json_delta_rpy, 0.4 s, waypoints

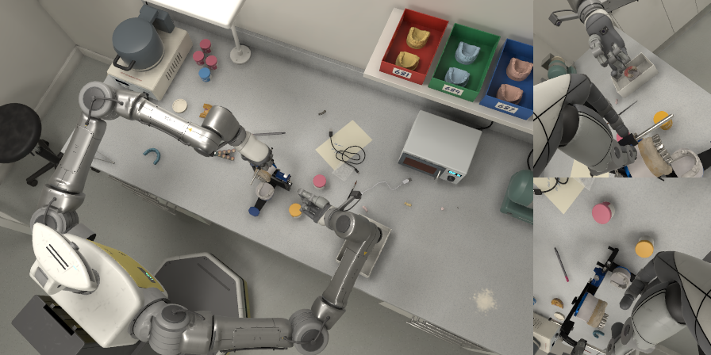R 622 -266 270, 0 100 -5, 0 -5 -100, 9, tips 17 33 122, 18 69 124, 7 47 80, -11 44 72. L 618 -108 273, 2 0 -100, -15 99 0, 5, tips 16 -36 134, 17 -66 135, 7 -47 80, -11 -44 71. Base. Camera 359 -541 1599, 17 28 -95, 61 -78 -12

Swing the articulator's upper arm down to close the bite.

{"right": {"position": {"x": 0.1, "y": 0.0, "z": -0.1}, "thumb": {"thumb_x": -0.5, "thumb_y": 0.3, "thumb_z": 0.0}, "index": {"index_x": 0.0, "index_y": -0.2, "index_z": -0.1}, "middle": {"middle_x": 0.0, "middle_y": 0.2, "middle_z": -0.4}, "ring": {"ring_x": 0.0, "ring_y": 0.0, "ring_z": -0.3}}, "left": {"position": {"x": 0.2, "y": -0.7, "z": -1.0}, "grip": 0.00, "thumb": {"thumb_x": 1.2, "thumb_y": -5.2, "thumb_z": 0.0}, "index": {"index_x": 1.1, "index_y": 6.3, "index_z": 0.1}, "middle": {"middle_x": -0.2, "middle_y": -0.2, "middle_z": -0.4}, "ring": {"ring_x": 0.0, "ring_y": 0.0, "ring_z": -0.5}}, "base": {"forward": 0.0, "left": 0.1, "turn_left": 0.0}}
